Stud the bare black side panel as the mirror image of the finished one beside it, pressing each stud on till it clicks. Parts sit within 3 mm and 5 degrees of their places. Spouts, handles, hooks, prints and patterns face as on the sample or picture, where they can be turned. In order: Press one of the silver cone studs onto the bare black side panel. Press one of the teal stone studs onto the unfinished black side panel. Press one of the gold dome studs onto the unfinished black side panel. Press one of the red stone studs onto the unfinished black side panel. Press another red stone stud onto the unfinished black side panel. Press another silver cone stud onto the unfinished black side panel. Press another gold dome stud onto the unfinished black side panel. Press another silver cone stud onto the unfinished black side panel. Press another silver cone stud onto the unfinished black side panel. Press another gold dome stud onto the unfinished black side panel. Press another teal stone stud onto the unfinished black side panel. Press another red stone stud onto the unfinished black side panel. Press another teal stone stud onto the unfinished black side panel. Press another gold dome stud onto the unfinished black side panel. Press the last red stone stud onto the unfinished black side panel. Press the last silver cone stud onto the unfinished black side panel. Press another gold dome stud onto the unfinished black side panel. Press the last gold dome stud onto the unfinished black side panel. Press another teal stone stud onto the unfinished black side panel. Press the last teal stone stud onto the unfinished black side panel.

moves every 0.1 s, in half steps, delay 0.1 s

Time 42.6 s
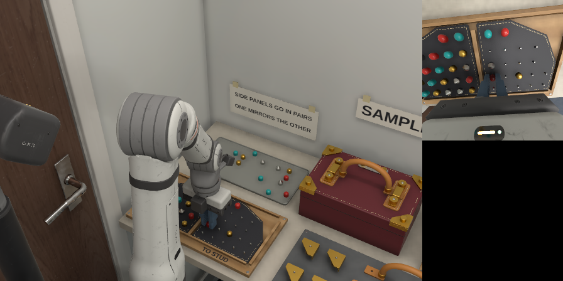C540 R486756469500600500584500445013e470627410

R500502500
hold
hold
R500502500500498500510
R500500500500498500508
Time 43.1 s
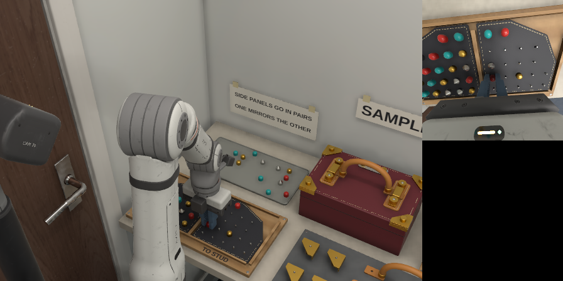C540 R486756469500600500584500445012e470627410

R500500500500500500500
R500496500
R501482504
R501468513
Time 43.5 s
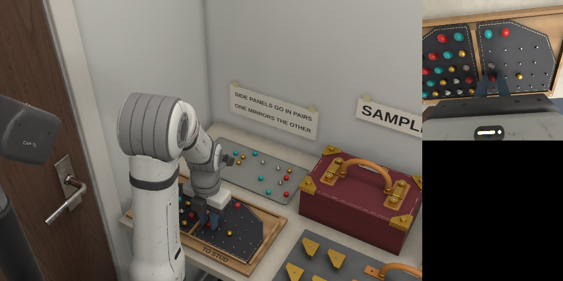C540 R486756469500600500584500446020e470627410

R501468544
R503478577
R505492597
R504496600
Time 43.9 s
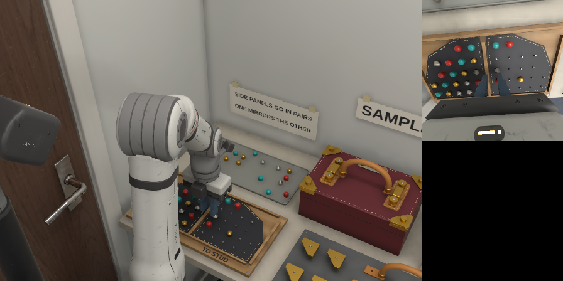C540 R486750478500600500584500446020e470627412

R503498601
R504500602
R506502601
R504504600
